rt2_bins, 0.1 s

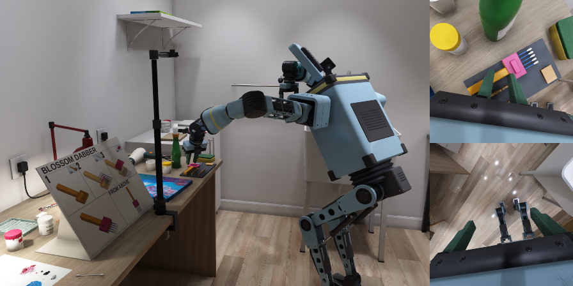R 363 43 298, 0 0 -100, 0 -100 0, 110. L 458 656 56, 42 -7 -90, -13 -99 1, 28. Base. Camera -956 1633 556, 76 -61 -23, -62 -78 -1

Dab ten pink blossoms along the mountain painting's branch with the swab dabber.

0 128 128 128 128 128 128 0 125 133 128 127 125 101 191 128 128 128
